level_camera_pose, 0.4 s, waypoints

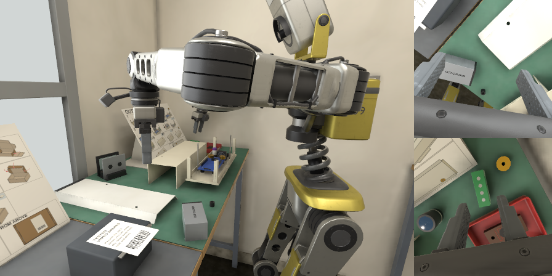R -53 257 1279, -20 97 16, 61 0 79, 36. L -149 164 529, 0 100 0, -25 0 97, 92. Base. Camera 368, 0 23 97, 100 -2 0
R487564570480597516561500579036 L463541382500600500475500597092 B500500500

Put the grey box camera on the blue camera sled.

R483565572500600500561500579036
